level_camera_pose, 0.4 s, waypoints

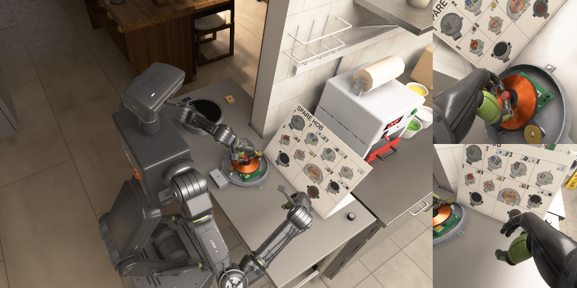R 308 1088 625, -28 88 38, 79 -1 61, 36, tips 15 21 125, 23 72 125, 7 73 125, -10 40 66, -22 39 59. L 159 1151 881, 4 100 3, -96 4 -28, 8, tips 18 -31 106, 18 -63 108, 6 -45 63, -10 -43 56, -22 -42 50. Base. Camera 1205, 2 76 65, 100 -2 0
R577772406472588538579499561036t500500500i500500500m500500500r500500500l500500500 L540788470504600503404504472008t500500500i500500500m500500500r500500500l500500500 B500500500

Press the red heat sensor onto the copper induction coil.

R577772406471588538579499562036t500499499l501500500 L540789470504600503404504472000t499498498i501505498m500501501r500501501
